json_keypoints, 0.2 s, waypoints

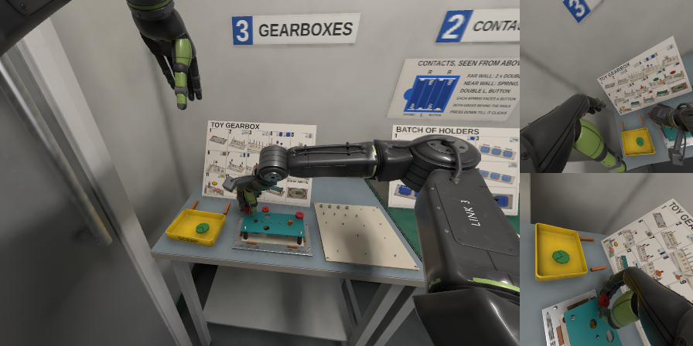R 522 -197 61, -2 -2 -100, 99 14 -2, 17, tips 14 31 124, 24 62 125, 7 63 125, -10 43 56, -22 42 51. L 523 -82 390, -1 0 -100, -94 34 1, 96, tips 15 12 123, 21 -106 124, 4 -106 125, -13 -107 121, -28 -104 102. Base. Camera 104 -40 445, 79 -37 -50, -42 -91 0
{"right": {"points": [524.3, -195.6, 180.8, 503.9, -200.1, 61.2, 540.2, -194.9, 60.4], "thumb": [13.8, 31.0, 123.8], "index": [23.5, 62.3, 125.1], "middle": [6.9, 63.2, 124.8], "ring": [-10.5, 42.9, 55.9], "little": [-21.9, 41.8, 51.1]}, "left": {"points": [524.1, -82.0, 510.3, 468.2, -62.8, 390.8, 577.4, -101.8, 389.7], "thumb": [14.7, 12.2, 123.0], "index": [21.4, -106.2, 124.1], "middle": [4.1, -105.9, 125.5], "ring": [-12.8, -107.3, 121.4], "little": [-28.4, -104.2, 102.4]}, "base": [0.0, 0.0, 0.000]}

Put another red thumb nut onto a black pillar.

{"right": {"points": [524.3, -195.0, 179.7, 514.6, -190.9, 59.7, 530.7, -204.8, 59.8], "thumb": [16.3, 48.2, 118.3], "index": [22.0, 53.8, 122.0], "middle": [6.2, 53.9, 121.3], "ring": [-10.7, 43.3, 55.7], "little": [-21.3, 41.0, 51.4]}, "left": {"points": [524.3, -82.0, 510.4, 468.4, -62.8, 390.9, 577.6, -101.8, 389.8], "thumb": [14.8, 11.5, 123.4], "index": [21.3, -105.9, 124.2], "middle": [4.1, -106.1, 125.5], "ring": [-12.7, -106.5, 121.4], "little": [-27.9, -103.4, 102.7]}, "base": [-0.1, -0.1, 0.000]}
